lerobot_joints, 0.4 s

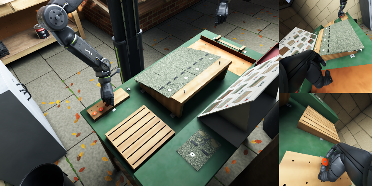R joints 42 73 -114 102 -16 -48 136, 306 -426 853, 0 0 -100, 87 -49 0, 15, tips 14 20 90, 14 59 91, 5 37 62, -8 34 55, -18 33 50. L joints 38 82 -71 112 99 -32 -46, 388 302 1020, 0 0 -100, -51 86 0, 7, tips 15 -25 91, 15 -54 92, 5 -37 62, -8 -33 55, -18 -32 50. Torso joints 926. Base. Camera 899 -661 1625, -53 37 -76, 64 76 -8
{"right_j1.pos": 42.2, "right_j2.pos": 72.8, "right_j3.pos": -114.5, "right_j4.pos": 101.5, "right_j5.pos": -16.1, "right_j6.pos": -47.7, "right_j7.pos": 136.4, "right_grip.pos": 19, "right_thumb_x.pos": 13.8, "right_thumb_y.pos": 20.2, "right_thumb_z.pos": 90.3, "right_index_x.pos": 14.1, "right_index_y.pos": 59.0, "right_index_z.pos": 91.2, "right_middle_x.pos": 5.4, "right_middle_y.pos": 36.6, "right_middle_z.pos": 62.2, "right_ring_x.pos": -8.3, "right_ring_y.pos": 33.7, "right_ring_z.pos": 55.4, "right_little_x.pos": -18.2, "right_little_y.pos": 33.0, "right_little_z.pos": 49.9, "left_j1.pos": 38.0, "left_j2.pos": 82.2, "left_j3.pos": -70.6, "left_j4.pos": 112.3, "left_j5.pos": 99.3, "left_j6.pos": -32.4, "left_j7.pos": -46.1, "left_grip.pos": 9, "left_thumb_x.pos": 15.1, "left_thumb_y.pos": -25.5, "left_thumb_z.pos": 90.9, "left_index_x.pos": 14.7, "left_index_y.pos": -53.9, "left_index_z.pos": 92.2, "left_middle_x.pos": 5.1, "left_middle_y.pos": -36.7, "left_middle_z.pos": 61.9, "left_ring_x.pos": -8.3, "left_ring_y.pos": -33.4, "left_ring_z.pos": 55.1, "left_little_x.pos": -17.5, "left_little_y.pos": -32.5, "left_little_z.pos": 49.9, "t1.pos": 925.9, "forward.pos": 0.0, "left.pos": 0.0, "turn_left.pos": 0.0}

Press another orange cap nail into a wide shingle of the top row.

{"right_j1.pos": 42.3, "right_j2.pos": 72.8, "right_j3.pos": -114.5, "right_j4.pos": 101.5, "right_j5.pos": -16.1, "right_j6.pos": -47.7, "right_j7.pos": 136.4, "right_grip.pos": 8, "right_thumb_x.pos": 14.7, "right_thumb_y.pos": 25.0, "right_thumb_z.pos": 90.3, "right_index_x.pos": 14.8, "right_index_y.pos": 51.5, "right_index_z.pos": 91.3, "right_middle_x.pos": 5.0, "right_middle_y.pos": 36.6, "right_middle_z.pos": 62.6, "right_ring_x.pos": -8.3, "right_ring_y.pos": 33.7, "right_ring_z.pos": 55.7, "right_little_x.pos": -17.9, "right_little_y.pos": 33.0, "right_little_z.pos": 50.4, "left_j1.pos": 37.9, "left_j2.pos": 82.2, "left_j3.pos": -70.6, "left_j4.pos": 112.3, "left_j5.pos": 99.3, "left_j6.pos": -32.4, "left_j7.pos": -46.2, "left_grip.pos": 9, "left_thumb_x.pos": 15.1, "left_thumb_y.pos": -24.8, "left_thumb_z.pos": 90.9, "left_index_x.pos": 14.7, "left_index_y.pos": -53.8, "left_index_z.pos": 92.1, "left_middle_x.pos": 5.1, "left_middle_y.pos": -36.3, "left_middle_z.pos": 61.6, "left_ring_x.pos": -8.3, "left_ring_y.pos": -33.5, "left_ring_z.pos": 55.1, "left_little_x.pos": -17.3, "left_little_y.pos": -32.4, "left_little_z.pos": 49.8, "t1.pos": 925.9, "forward.pos": -0.1, "left.pos": -0.1, "turn_left.pos": 0.0}
